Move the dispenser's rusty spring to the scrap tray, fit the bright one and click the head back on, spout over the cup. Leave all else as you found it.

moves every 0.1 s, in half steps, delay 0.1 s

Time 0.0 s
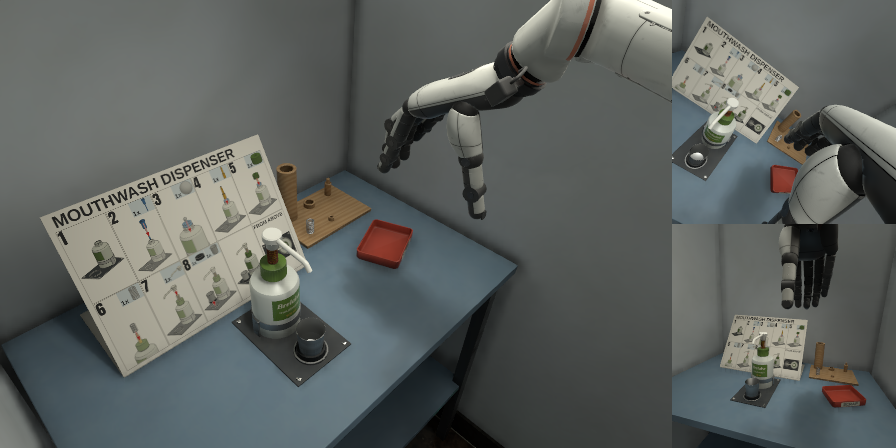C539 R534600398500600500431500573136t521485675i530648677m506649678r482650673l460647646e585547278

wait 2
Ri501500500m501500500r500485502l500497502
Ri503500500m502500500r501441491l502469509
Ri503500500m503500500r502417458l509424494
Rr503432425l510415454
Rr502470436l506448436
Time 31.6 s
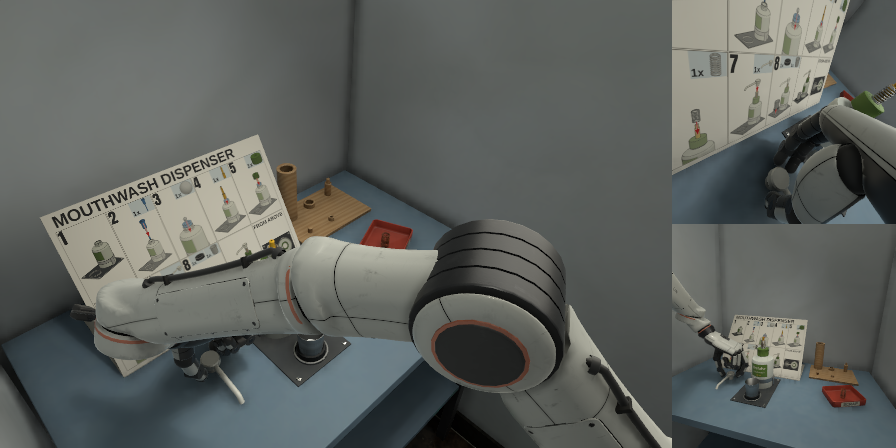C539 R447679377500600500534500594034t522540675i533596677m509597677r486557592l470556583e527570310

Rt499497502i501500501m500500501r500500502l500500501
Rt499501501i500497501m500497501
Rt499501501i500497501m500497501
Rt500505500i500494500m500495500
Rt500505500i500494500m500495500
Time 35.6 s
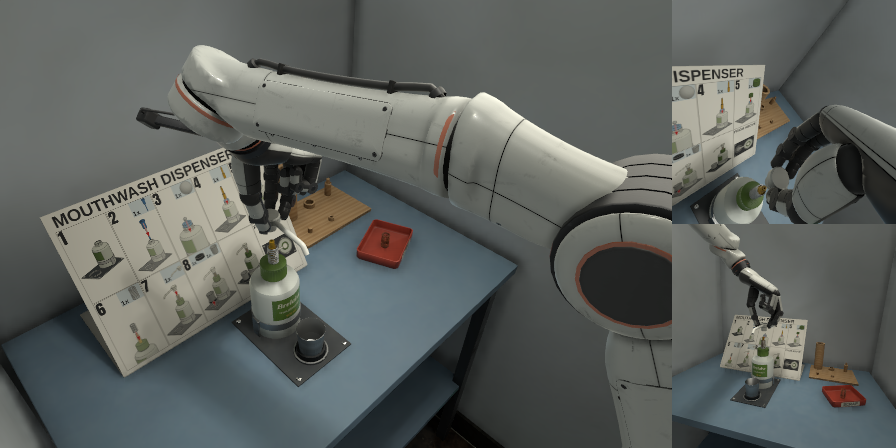C539 R473622404501600500534500594023t521544676i535590678m508588677r486561579l469559572e550556311

R503508497
R502510499498500499500
R502510499
R502510501
R502508499
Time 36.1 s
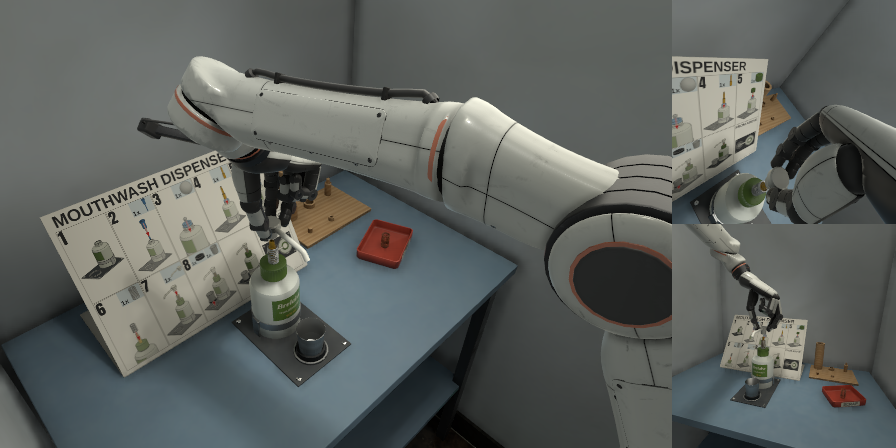C539 R473625404502600498534501594023t521544676i535590678m508588677r486561579l469559572e550556312

R502510499
R502510499
R502510499
R502510499
R502508501
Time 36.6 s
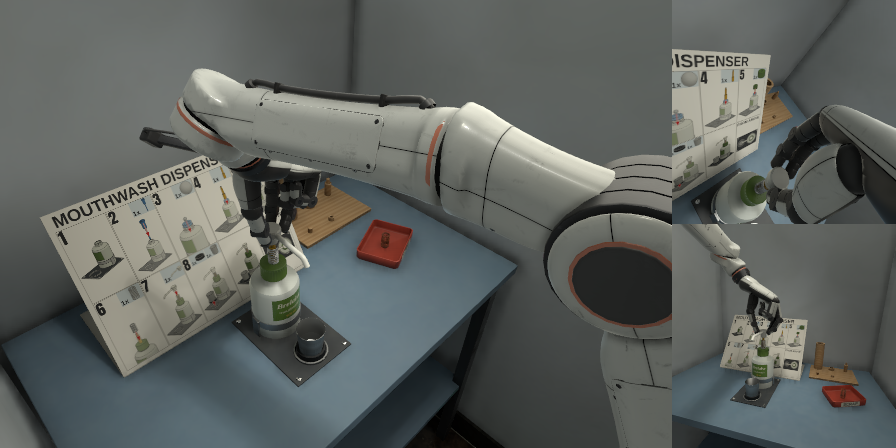C539 R473628404502600498534501594023t521544676i535590678m508588677r486561579l469559572e549556312

R502510501t503523493i496484495
R502514499t504526491i496482494m500490496
R502516499t504530490i496481493m500489495
R502516499t504532489i497480493m500488495
R502520499
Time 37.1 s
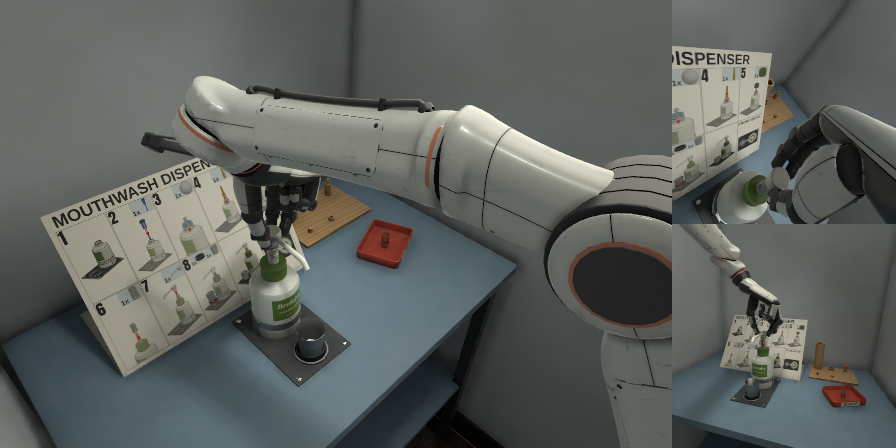C539 R473630404501600499534501594023t521544676i534590678m508587677r486561579l469559572e549556312

R502524499m500489496
R502522499
R502500501500500500500t504532489i497482495m500487495
R502500499
R502500499
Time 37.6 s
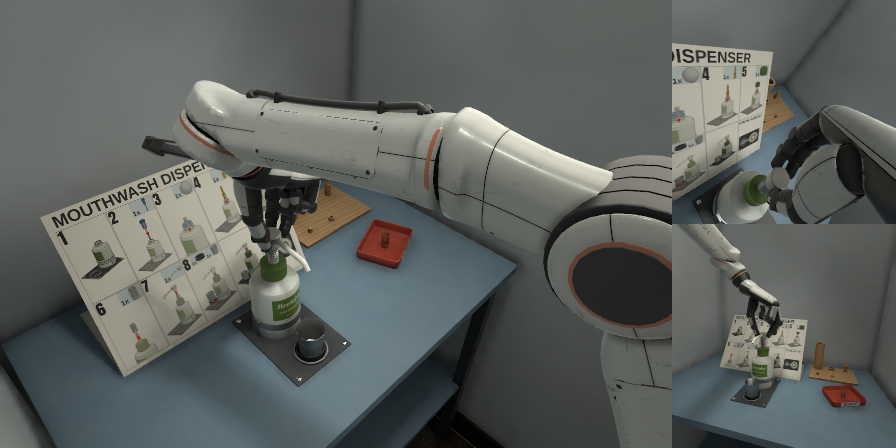C539 R473631404501600499534501594023t521544676i534590678m509587677r486561579l469559572e549556312

hold
hold
hold
hold
R502498499498500499500
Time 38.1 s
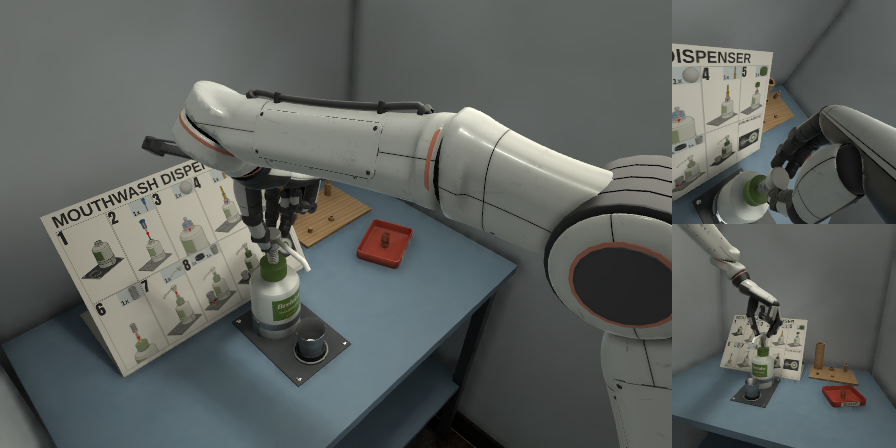C539 R473631404501600499534500594023t521544676i535590679m509588677r486561579l469559572e549556312

R504494499
Rt504529490i497483494m499488495
R502494499t503522493i497486495m499491496
hold
Rt503524493
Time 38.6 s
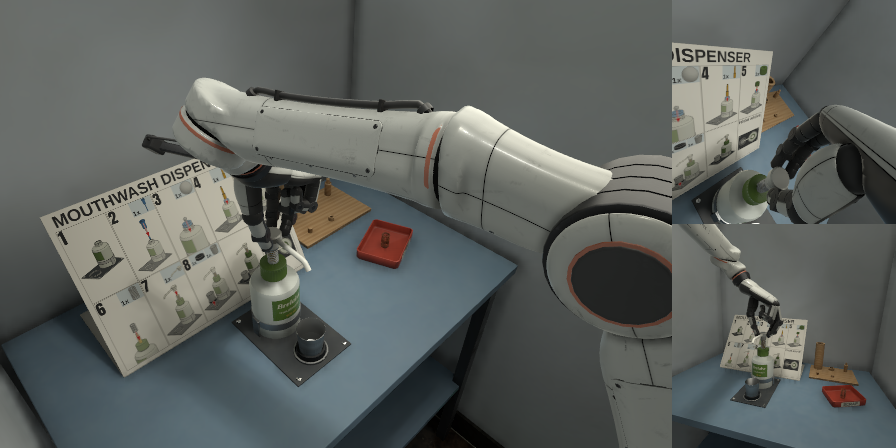C539 R473630404502600498534501594023t521544676i534590679m508588677r486561579l469559572e549556312

Rt502519495i498488497m500492497
Rt501507498i499496499m500497499
Rt500499500i500501500m500501500
Rt500499500i500501500m500501500
Rt500499500i500502500m500502500
Rt500498500i500502500m500502500
Rt500495500i500506500m500506500r500499502l500499502
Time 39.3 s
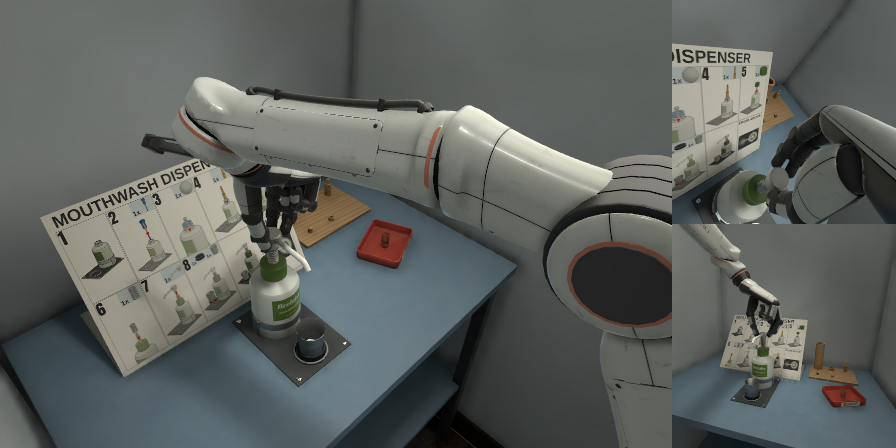C539 R473630404502600498534501594029t521541677i534593679m508590678r486561579l469559572e549556312

Rt501493500i500506499m500508500r500496504
Rt501495500i499504499m501506500r500497508l501497507
Rr500499506l501498505
R502496499r500500504l501497505
R502482499r500500503l501499506
